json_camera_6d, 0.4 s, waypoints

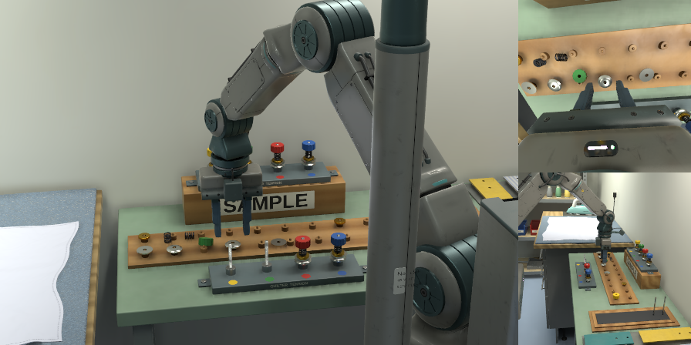R -51 105 1617, 1 92 40, 99 -7 13, 42. Base. Camera 791, -2 -92 -40
{"arm": {"position": [-0.051, 0.105, 1.617], "rotation": [-0.143, -0.393, 0.908, 0.990, -0.067, 0.127], "gripper": 0.042}, "base": [0.000, 0.000, 0.000]}

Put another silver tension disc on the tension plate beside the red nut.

{"arm": {"position": [-0.049, 0.130, 1.627], "rotation": [-0.140, -0.395, 0.908, 0.990, -0.064, 0.125], "gripper": 0.042}, "base": [0.000, 0.000, 0.000]}
